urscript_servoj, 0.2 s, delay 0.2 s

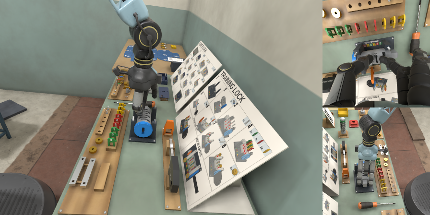R joints 10 39 13 104 -8 36 -60, 727 22 101, 3 6 -100, 38 92 7, 15, tips 0 -20 176, 30 107 171, 0 19 178, -30 103 172. Torso joints 518. Camera 637 -550 487, 24 80 -54, 97 -21 12
servoj([0.1706, 0.6829, 0.2346, 1.8152, -0.1458, 0.6320, -1.0528])
rq_move(229)
set_thumb([0.000, -0.020, 0.176])
set_index([0.030, 0.107, 0.171])
set_middle([0.000, 0.019, 0.178])
set_ring([-0.030, 0.103, 0.172])
set_torso([0.518])

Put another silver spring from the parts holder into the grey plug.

servoj([0.1936, 0.6430, 0.2727, 1.8124, -0.1652, 0.6912, -1.1359])
rq_move(224)
set_thumb([0.000, -0.022, 0.176])
set_index([0.030, 0.123, 0.159])
set_middle([0.000, 0.020, 0.178])
set_ring([-0.030, 0.122, 0.159])
